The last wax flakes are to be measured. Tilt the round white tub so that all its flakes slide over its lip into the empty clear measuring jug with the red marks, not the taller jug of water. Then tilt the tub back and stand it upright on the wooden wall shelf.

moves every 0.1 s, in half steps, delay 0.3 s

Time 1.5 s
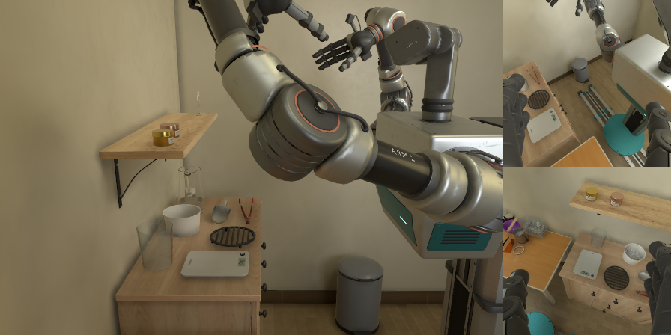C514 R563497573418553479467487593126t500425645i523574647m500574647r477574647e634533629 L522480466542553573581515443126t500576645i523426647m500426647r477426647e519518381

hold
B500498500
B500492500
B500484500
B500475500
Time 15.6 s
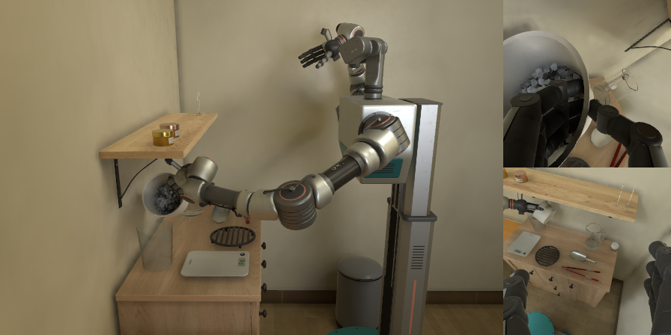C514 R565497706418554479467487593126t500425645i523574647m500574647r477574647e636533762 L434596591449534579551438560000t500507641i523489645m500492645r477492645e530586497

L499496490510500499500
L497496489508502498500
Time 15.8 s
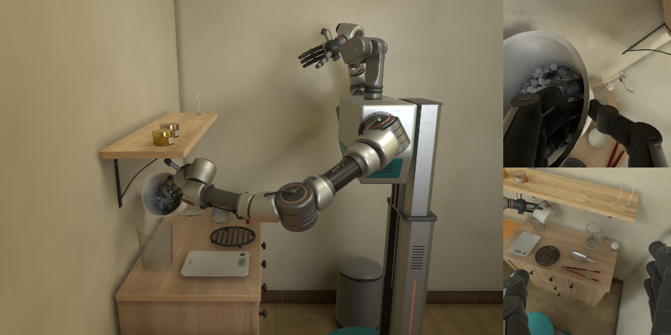C514 R565497706418554479467487593126t500425645i523574647m500574647r477574647e636533762 L433595590449532580550436558000t500507641i523489645m500492645r477492645e531587497

L497498489508502498500
L497496489510500499500
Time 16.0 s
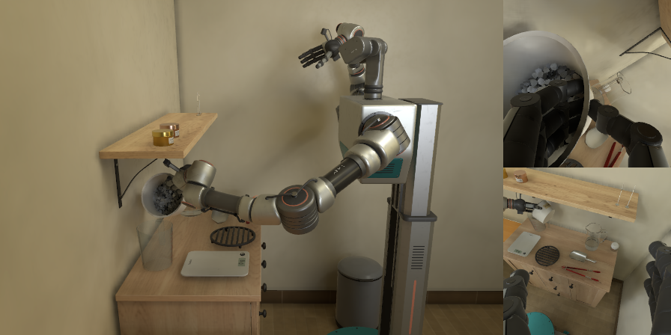C514 R565497706418554479467487593126t500425645i523574647m500574647r477574647e636533762 L433595589449530581550434556000t500507641i523489645m500492645r477492645e532589497

L500496488510500499500
L499496487510500499500
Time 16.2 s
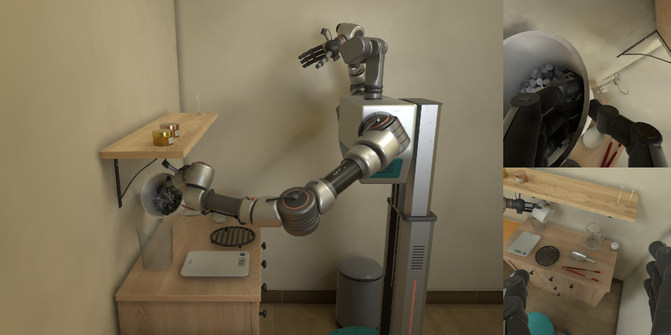C514 R565497706418554479467487593126t500425645i523574647m500574647r477574647e636533762 L433595588450528582550431553000t500507641i523489645m500493645r477492645e532590497

L497496489511500497500
L497498489511500497500
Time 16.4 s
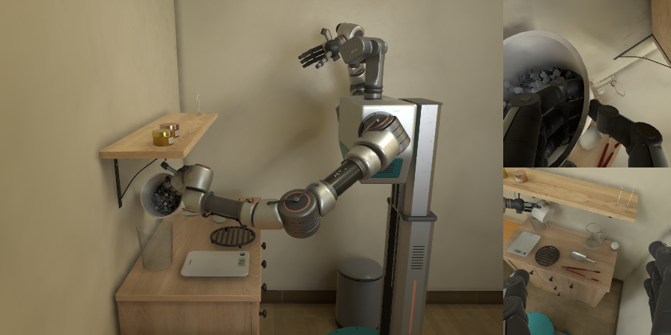C514 R565497706418554479467487593126t500425645i523574647m500574647r477574647e636533762 L433594587451525583549429551000t500507641i523489645m500492645r477492645e533592498

L499496490510502499500
L499496490511502497500
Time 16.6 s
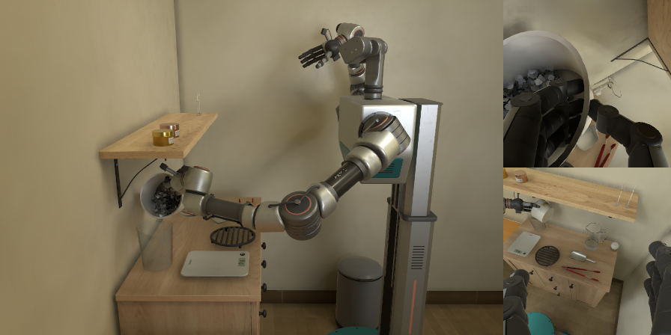C514 R565497706418554479467487593126t500425645i523574647m500574647r477574647e636533762 L433594585451522584549427548000t500507641i523489645m500492645r477492645e534594498

L498498492511502497500
L497498489511500497500
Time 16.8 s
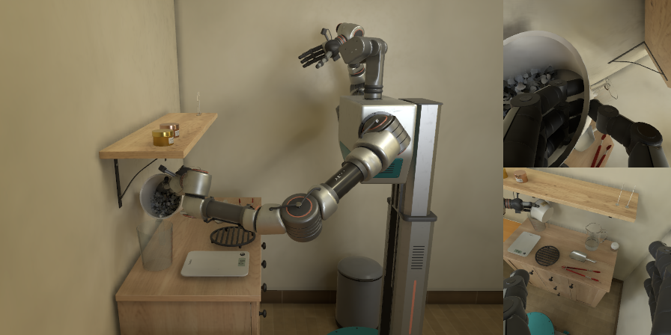C514 R565497706418554479467487593126t500425645i523574647m500574647r477574647e636533762 L432593584451519585548425545000t500507641i523489645m500492645r477492645e535595498

L497498489511500497500
L497498489511500497500
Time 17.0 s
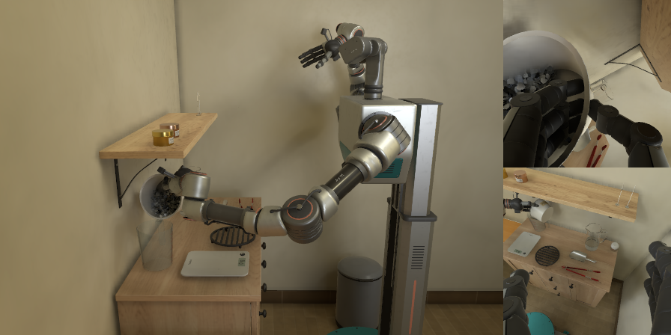C514 R565497706418554479467487593126t500425645i523574647m500574647r477574647e636533762 L432593583452517586548422541000t500507641i523489645m500492645r477492645e535597499

L497498489510502499500
L497498489510502499500
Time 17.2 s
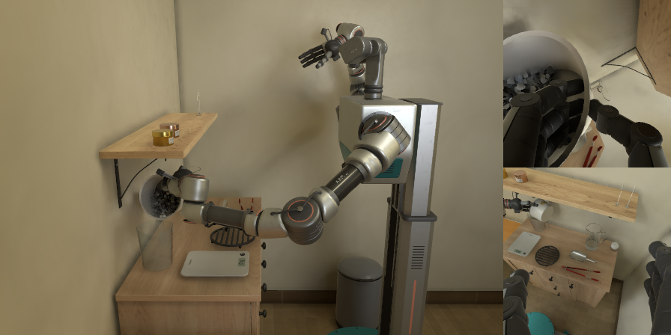C514 R565497706418554479467487593126t500425645i523574647m500574647r477574647e636533762 L432593582453514587547420538000t500507641i523489645m500492645r477492645e535598500

L497498489513500499500
L500498488513500499500
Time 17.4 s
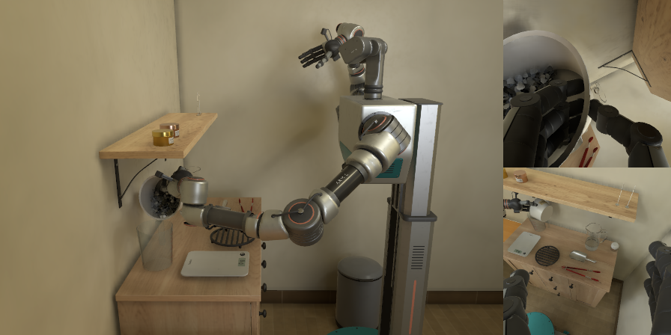C514 R565497706418554479467487593126t500425645i523574647m500574647r477574647e636533762 L432593581453511588546418535000t500507641i523489645m500492645r477492645e536599501

L499498487510500499500
L497498489510500499500
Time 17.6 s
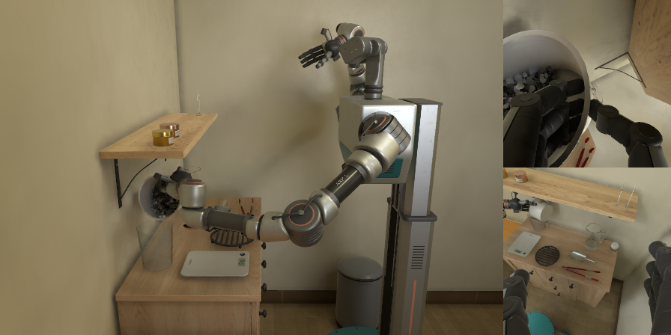C514 R565497706418554479467487593126t500425645i523574647m500574647r477574647e636533762 L431593579454507588546417531000t500507641i523489645m500492645r477492645e536601502

L497498489511502497500
L498500492511502497500
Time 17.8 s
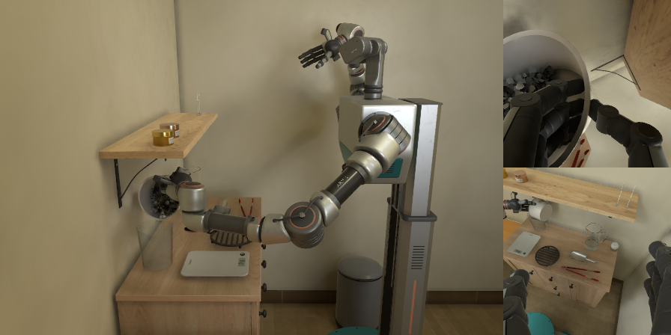C514 R565497706418554479467487593126t500425645i523574647m500574647r477574647e636533762 L431592578454504589545415527000t500507641i523489645m500492645r477492645e537602502

L497498489510500499500
L500498493507500500500
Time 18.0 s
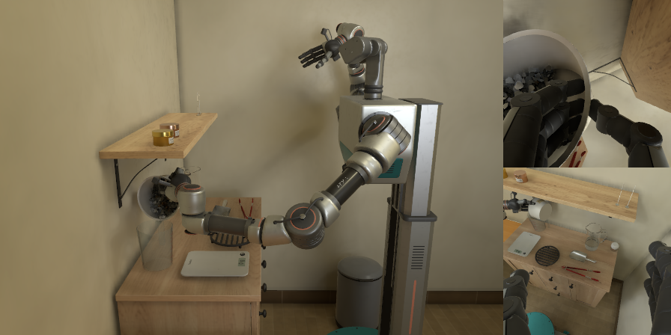C514 R565497706418554479467487593126t500425645i523574647m500574647r477574647e636533762 L431592577454501589545414524000t500507641i523489645m500492645r477492645e537603503

hold
hold
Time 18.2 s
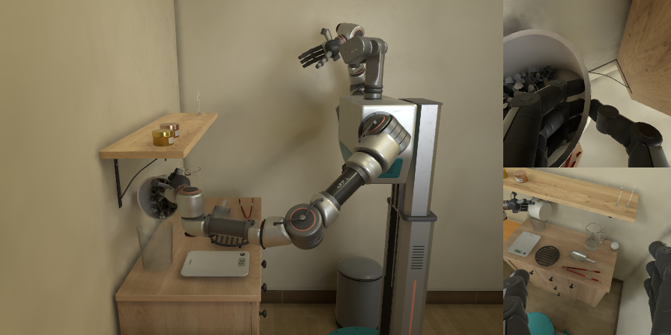C514 R565497706418554479467487593126t500425645i523574647m500574647r477574647e636533762 L430592576455498589544413520000t500507641i523489645m500492645r477492645e537604504

hold
hold
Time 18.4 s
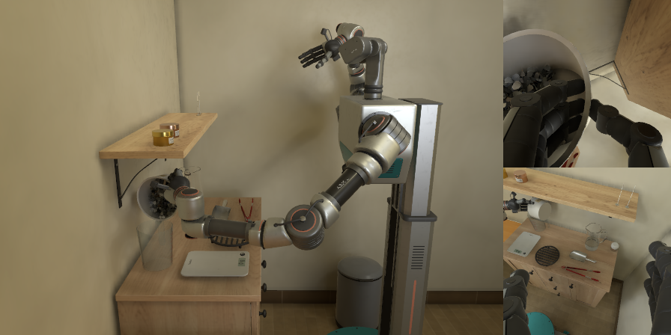C514 R565497706418554479467487593126t500425645i523574647m500574647r477574647e636533762 L430592575455496589544412518000t500507641i523489645m500492644r477492645e538605505

hold
L500500500
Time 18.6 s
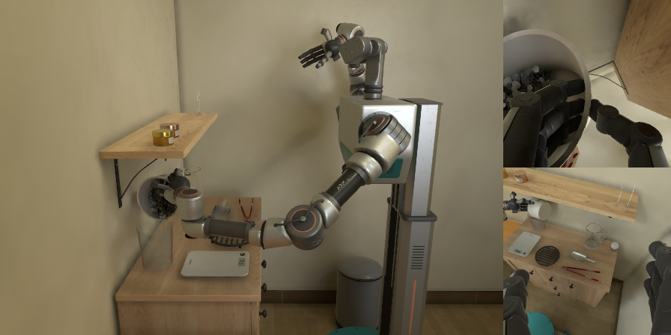C514 R565497706418554479467487593126t500425645i523574647m500574647r477574647e636533762 L430592575455496589544412518000t500507641i523489645m500492644r477492645e538605505

hold
hold
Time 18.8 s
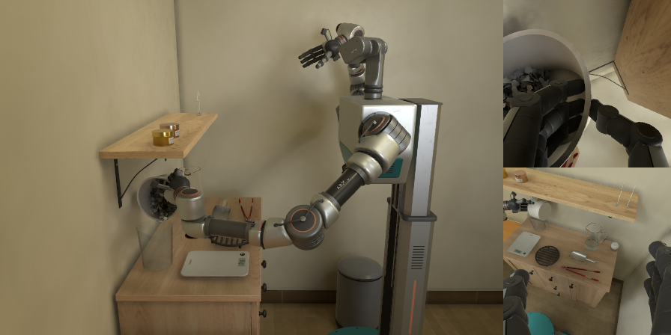C514 R565497706418554479467487593126t500425645i523574647m500574647r477574647e636533762 L430592575455496589544412518000t500507641i523489645m500492644r477492645e538605505

hold
hold
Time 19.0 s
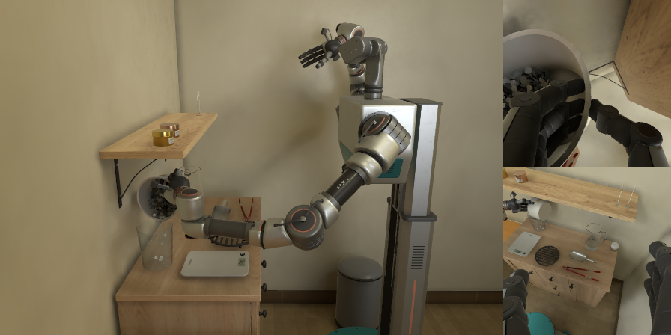C514 R565497706418554479467487593126t500425645i523574647m500574647r477574647e636533762 L430592575455496589544412518000t500507641i523489645m500492644r477492645e538605505

hold
hold
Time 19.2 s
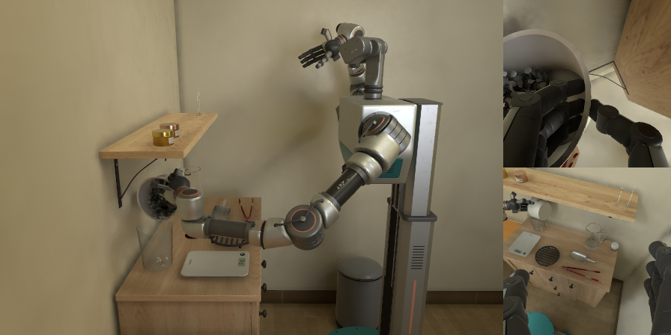C514 R565497706418554479467487593126t500425645i523574647m500574647r477574647e636533762 L430592575455496589544412518000t500507641i523489645m500492644r477492645e538605505

hold
hold
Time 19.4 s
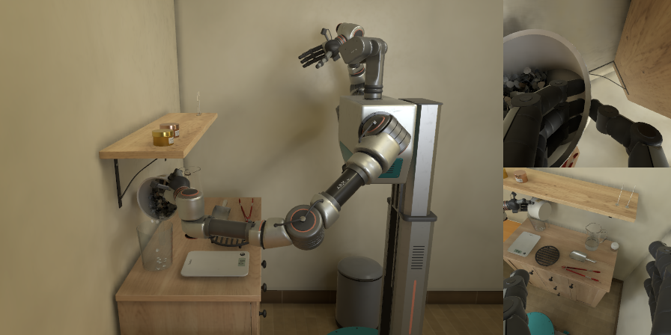C514 R565497706418554479467487593126t500425645i523574647m500574647r477574647e636533762 L430592575455496589544412518000t500507641i523489645m500493644r477492645e538605505

hold
Lt500481489i500518492m500513494
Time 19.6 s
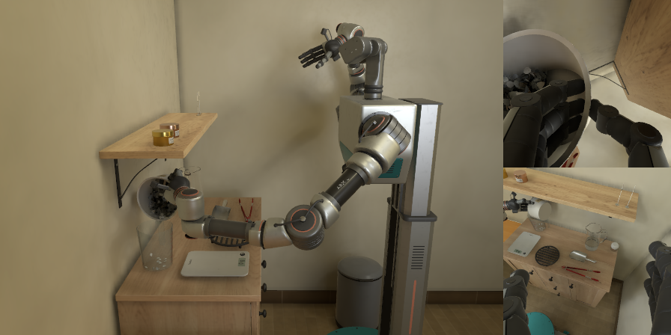C514 R565497706418554479467487593126t500425645i523574647m500574647r477574647e636533762 L430592575455496589544412518000t500507641i523489645m500493644r477492645e538605505

hold
hold
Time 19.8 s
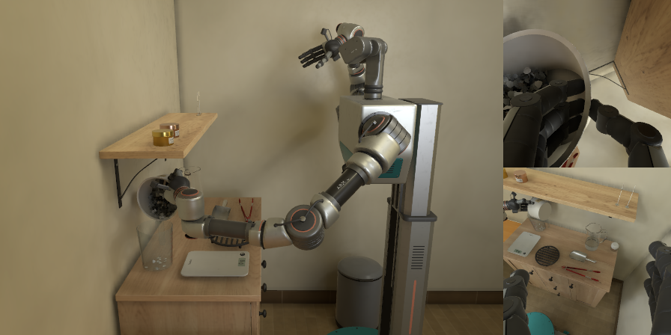C514 R565497706418554479467487593126t500425645i523574647m500574647r477574647e636533762 L430592575455496589544412518000t500507641i523489645m500492644r477492645e538605505

hold
hold
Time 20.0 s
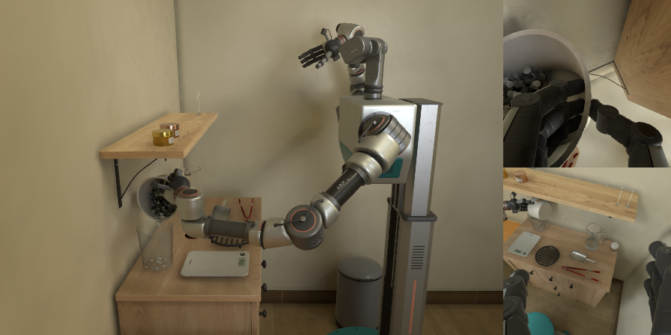C514 R565497706418554479467487593126t500425645i523574647m500574647r477574647e636533762 L430592575455496589544412518000t500507641i523490645m500493645r477492645e538605505

hold
hold
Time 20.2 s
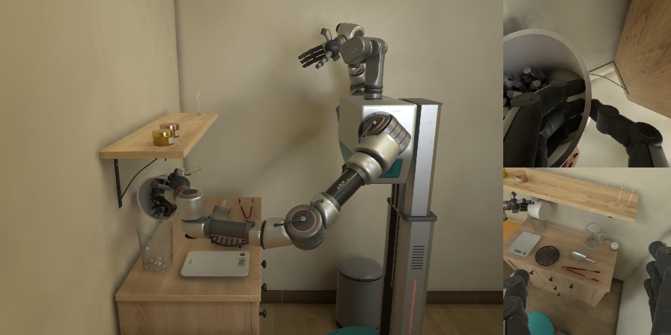C514 R565497706418554479467487593126t500425645i523574647m500574647r477574647e636533762 L430592575455496589544412518000t500507642i523490645m500493645r477492645e538605505

hold
hold
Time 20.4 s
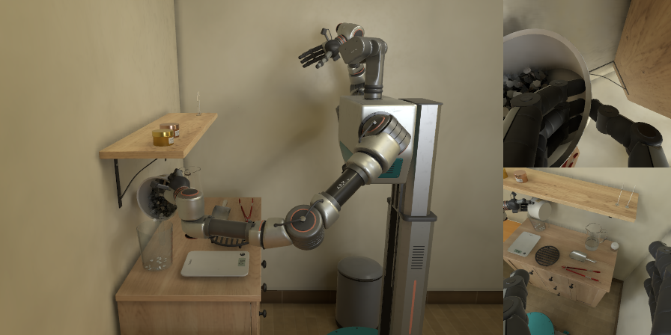C514 R565497706418554479467487593126t500425645i523574647m500574647r477574647e636533762 L430592575455496589544412518000t500507642i523490645m500493645r477492645e538605505

hold
hold
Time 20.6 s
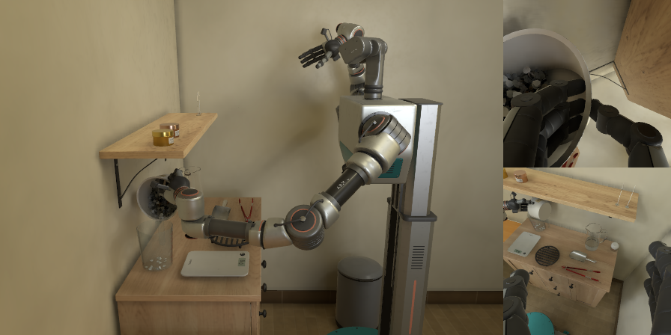C514 R565497706418554479467487593126t500425645i523574647m500574647r477574647e636533762 L430592575455496589544412518000t500507642i523490645m500493645r477492645e538605505

hold
hold
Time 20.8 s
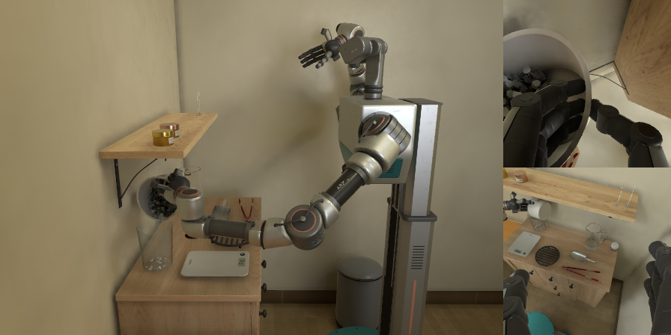C514 R565497706418554479467487593126t500425645i523574647m500574647r477574647e636533762 L430592575455496589544412518000t500507642i523490645m500493645r477492645e538605505

hold
hold
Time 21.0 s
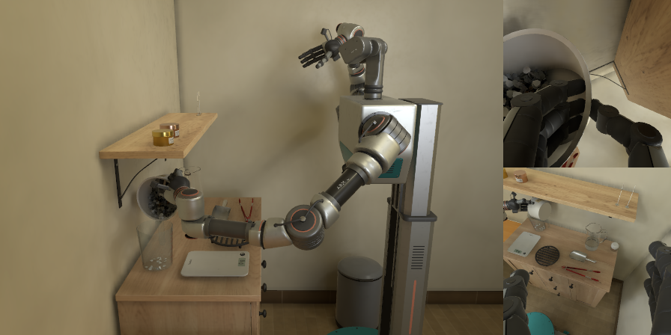C514 R565497706418554479467487593126t500425645i523574647m500574647r477574647e636533762 L430592575455496589544412518000t500507642i523490645m500493645r477492645e538605505

hold
L500498496
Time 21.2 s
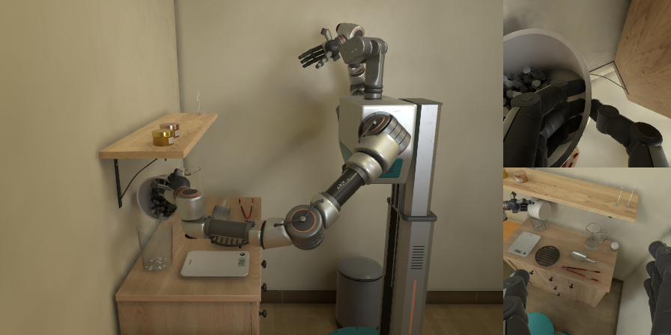C514 R565497706418554479467487593126t500425645i523574647m500574647r477574647e636533762 L430592575455496589544412518000t500507642i523490645m500493645r477492645e538605505

L499498490500498500500
L497498489
L499500490500498500500
L499500487504498500500
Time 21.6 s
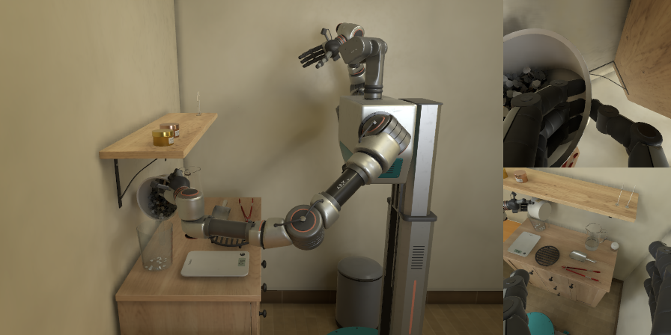C514 R565497706418554479467487593126t500425645i523574647m500574647r477574647e636533762 L430592575455496589544412518000t500507642i523490645m500493645r477492645e538605505

L499500487510500499500
L497500489511502497500
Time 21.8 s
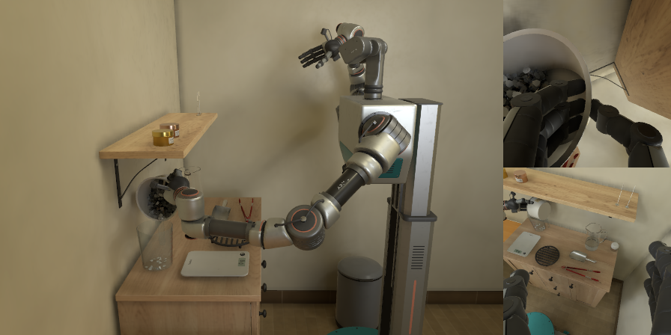C514 R565497706418554479467487593126t500425645i523574647m500574647r477574647e636533762 L430592573454496589543412519000t500507642i523490645m500493645r477492645e538605504

L497500489511500497500
L499500490511500497500
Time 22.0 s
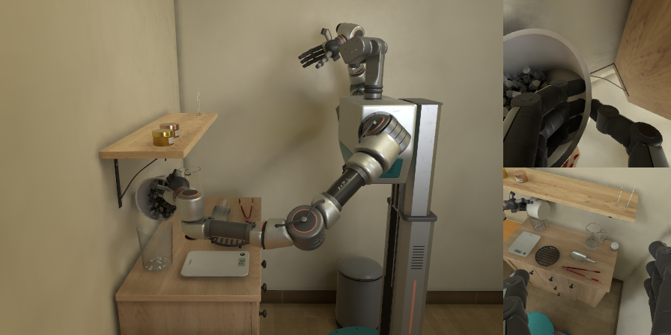C514 R565497706418554479467487593126t500425645i523574647m500574647r477574647e636533762 L430592572453495588543412518000t500507642i523490645m500493645r477492645e538605504

L499500490511500497500
L499500490510502499500
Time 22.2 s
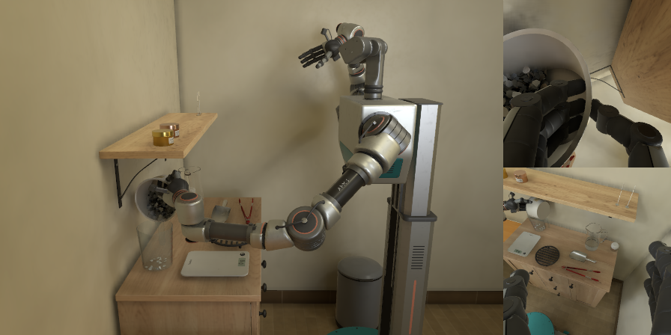C514 R565497706418554479467487593126t500425645i523574647m500574647r477574647e636533762 L430592571454492588542411514000t500507642i523490645m500493645r477492645e538606505

L497500489512502500500
L497500489513500499500
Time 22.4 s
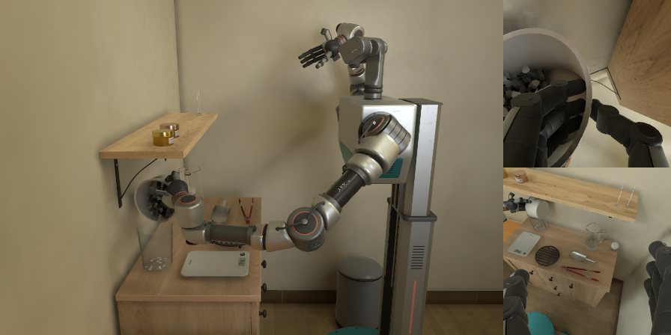C514 R565497706418554479467487593126t500425645i523574647m500574647r477574647e636533762 L429592570453489588541410511000t500507642i523490645m500493645r477492645e539607506

L498502492508500498500
L499500494507500500500
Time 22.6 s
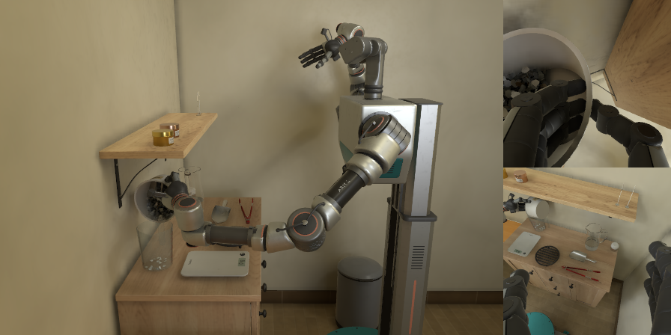C514 R565497706418554479467487593126t500425645i523574647m500574647r477574647e636533762 L429592568454486588541409507000t500507642i523490645m500493645r477492645e539608507

L499498494507500500500
L499500494506500499500
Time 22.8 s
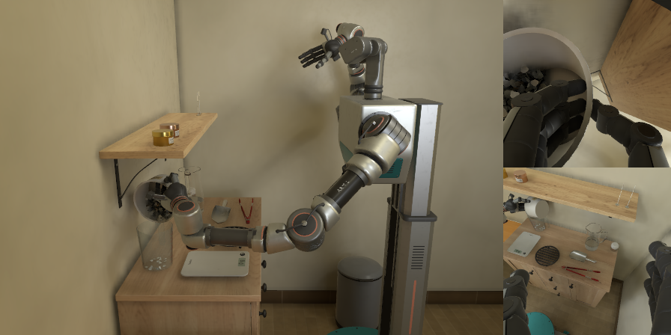C514 R565497706418554479467487593126t500425645i523574647m500574647r477574647e636533762 L429592567454482587540409503000t500507642i523490645m500493645r477492645e539609508

L499498494506500499500
L499500494507500500500
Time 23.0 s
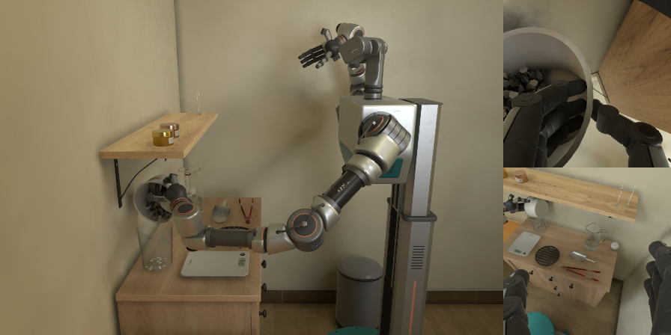C514 R565497706418554479467487593126t500425645i523574647m500574647r477574647e636533762 L429592566454481587540408501000t500507642i523491645m500493645r477491645e539609509

L499500494507500500500
L499500494506502499500i500516492m500513493
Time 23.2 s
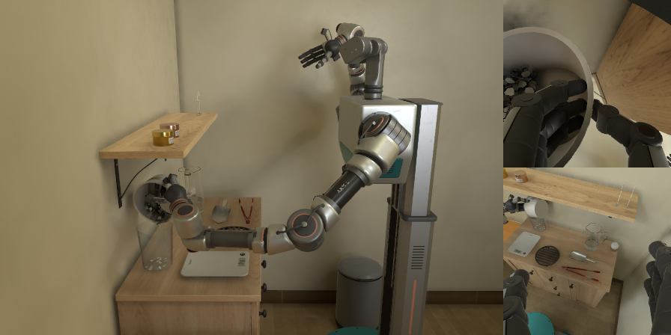C514 R565497706418554479467487593126t500425645i523574647m500574647r477574647e636533762 L429592566454479586539408499000t500507642i523491645m500493645r477491645e539609509

L499500494506502499500
L499500494507500500500
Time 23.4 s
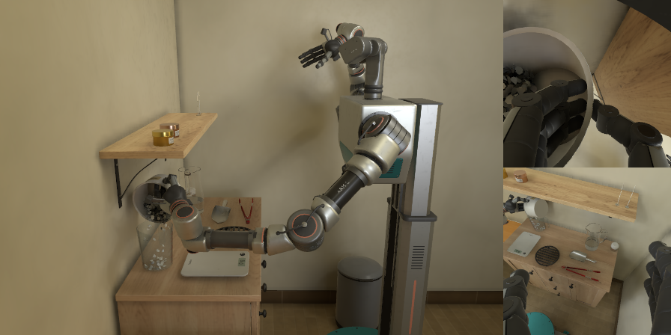C514 R565497706418554479467487593126t500425645i523574647m500574647r477574647e636533762 L428592565454477586539408497000t500507642i523491645m500493645r477491645e539610510

L500500493507500500500
L500500493506500499500
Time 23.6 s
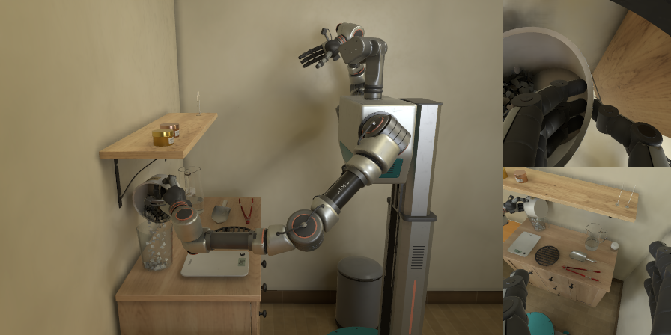C514 R565497706418554479467487593126t500425645i523574647m500574647r477574647e636533762 L428592564454476585539408494000t500507642i523491645m500493645r477491645e539610510

L500500496506500499500
L500500496507500500500
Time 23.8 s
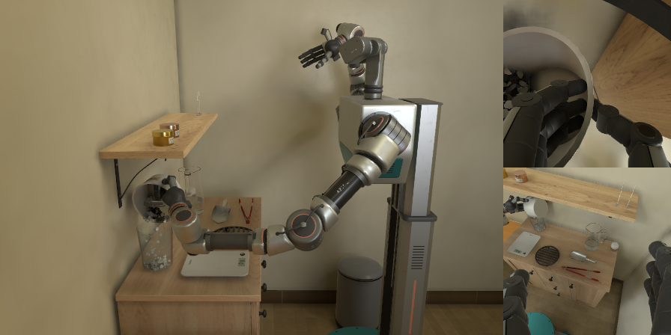C514 R565497706418554479467487593126t500425645i523574647m500574647r477574647e636533762 L428592564454474585538408492000t500507642i523491645m500493645r477491645e538610511

L499500494507500500500
L499500494506500499500
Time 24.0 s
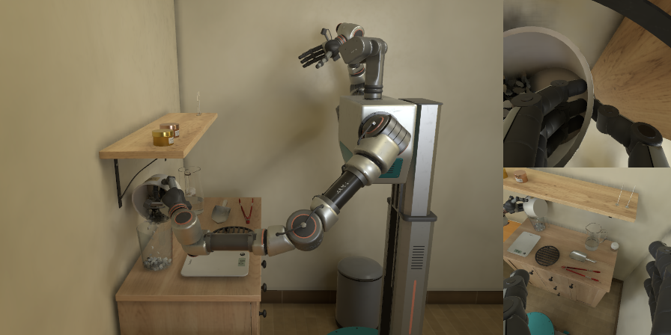C514 R565497706418554479467487593126t500425645i523574647m500574647r477574647e636533762 L428592563454472584538408490000t500507642i523491645m500493645r477491645e539610512

L499500494507500497500
L499502494508500498500
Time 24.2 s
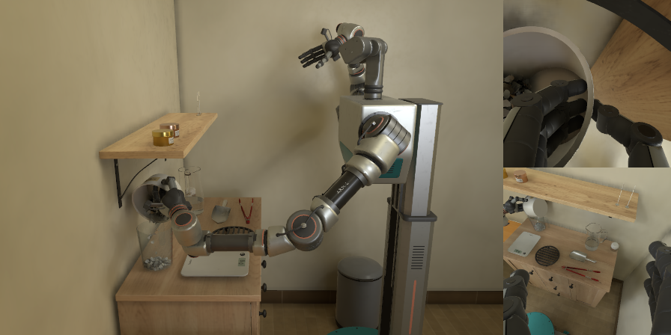C514 R565497706418554479467487593126t500425645i523574647m500574647r477574647e636533762 L428592562454470584538408488000t500507642i523491645m500493645r477491645e539611512

L499500494507502500500
L499500494506502499500
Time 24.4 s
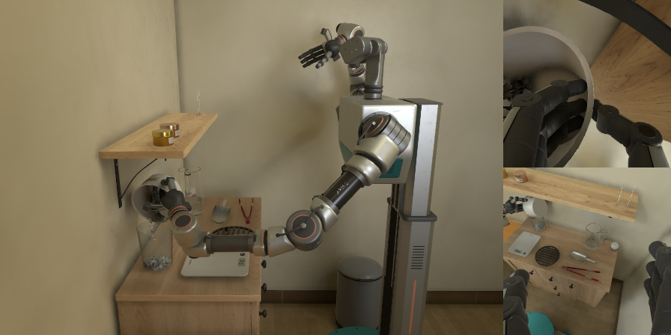C514 R565497706418554479467487593126t500425645i523574647m500574647r477574647e636533762 L428592562454469583537408486000t500507642i523491645m500493645r477491645e539611513

L499500494506500499500
L500502493507500500500i500515493r500511495
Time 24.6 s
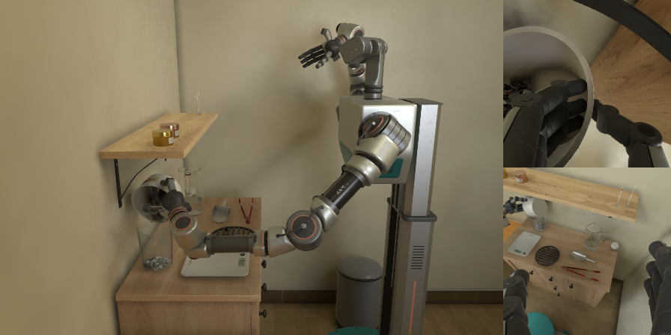C514 R565497706418554479467487593126t500425645i523574647m500574647r477574647e636533762 L428592561454467582536408483000t500507642i523491645m500493645r477491645e539611513

L500502493507500500500
L499502494506500499500
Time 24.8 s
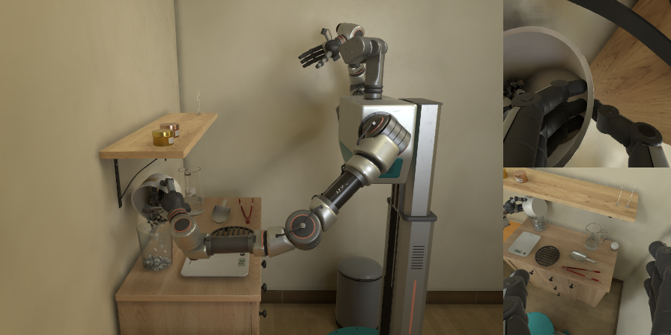C514 R565497706418554479467487593126t500425645i523574647m500574647r477574647e636533762 L428592560454465582536409481000t500507642i523491645m500493645r477491645e538611514

L498500496506500499500
L499500494507500500500
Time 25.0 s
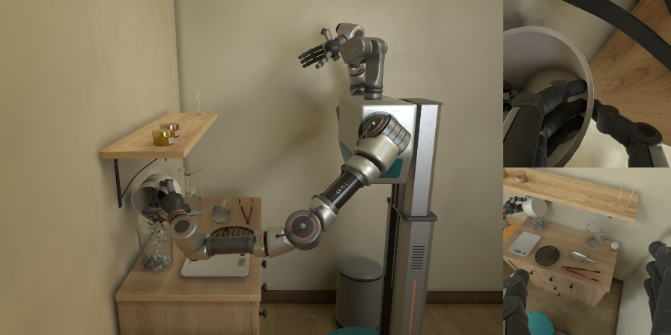C514 R565497706418554479467487593126t500425645i523574647m500574647r477574647e636533762 L428592560454463581536409479000t500507642i523491645m500493645r477491645e538611515

L499500494507500500500
L499502494506500499500
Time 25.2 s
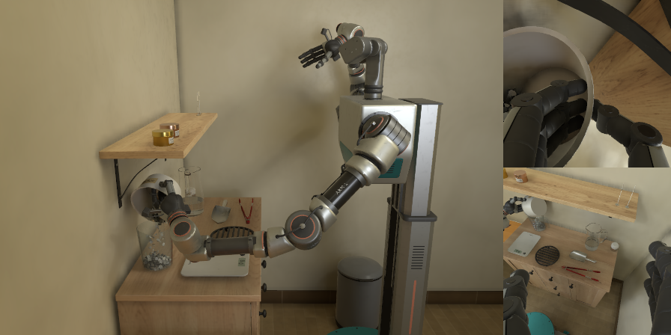C514 R565497706418554479467487593126t500425645i523574647m500574647r477574647e636533762 L427593559454462580535409477000t500507642i523491645m500493645r477491645e538612515

L499502494506500499500
L500502493506500499500
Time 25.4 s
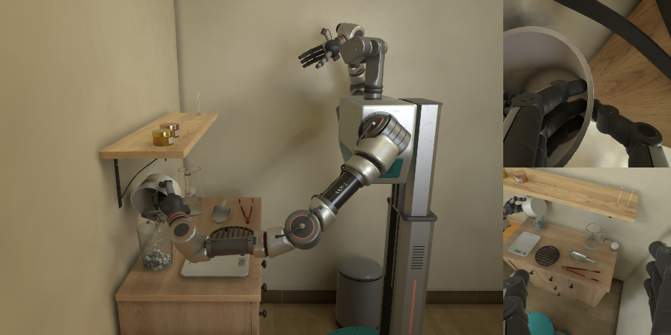C514 R565497706418554479467487593126t500425645i523574647m500574647r477574647e636533762 L427593558454460579535410475000t500507642i523491645m500493645r477491645e538612516

L499502494506500499500
L499502494506500499500
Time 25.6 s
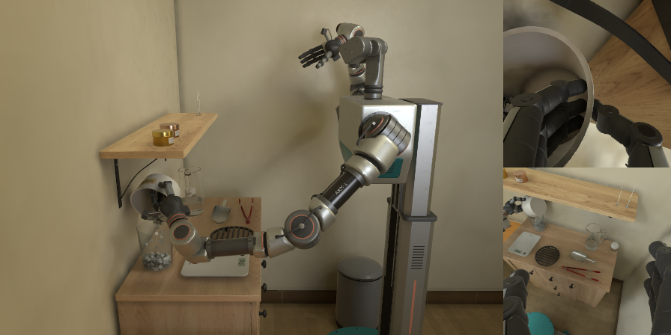C514 R565497706418554479467487593126t500425645i523574647m500574647r477574647e636533762 L427593558454459578534410473000t500507642i523491645m500493645r477491645e538612517

L499502494504500500500
L500502496504500500500
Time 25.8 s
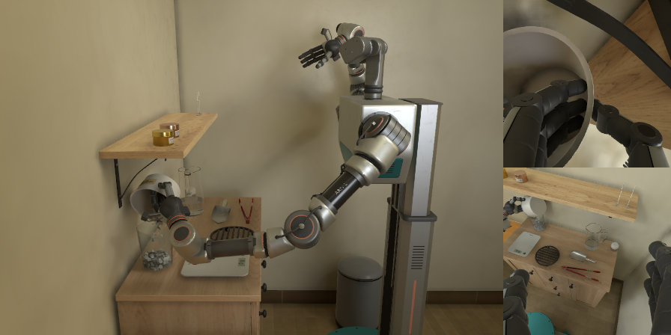C514 R565497706418554479467487593126t500425645i523574647m500574647r477574647e636533762 L427593557454457577534411471000t500507642i523491645m500493645r477491645e538612517

L500500496506500499500
L499502494506500499500
